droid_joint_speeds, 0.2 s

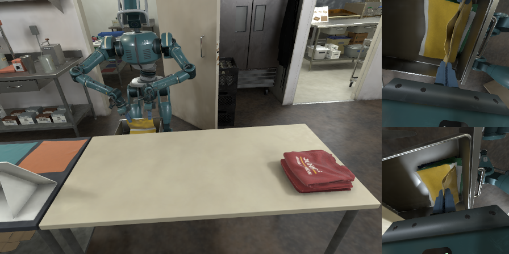R joints 69 33 -102 97 74 -56 -23, 415 -69 790, 0 27 -96, -100 -1 0, 3. L joints 65 29 -92 96 68 -74 -20, 419 71 808, -1 -9 -100, -100 0 1, 3. Torso joints 424. Base. Camera 1708 356 1524, -85 0 -53, 2 100 -5

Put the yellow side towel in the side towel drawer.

[-0.05, -0.11, 0.03, -0.32, 0.11, 0.04, -0.23, 1.00, -0.03, -0.11, 0.02, -0.34, 0.04, 0.08, -0.22, 0.98, 0.000, 0.000, 0.000, 0.00]
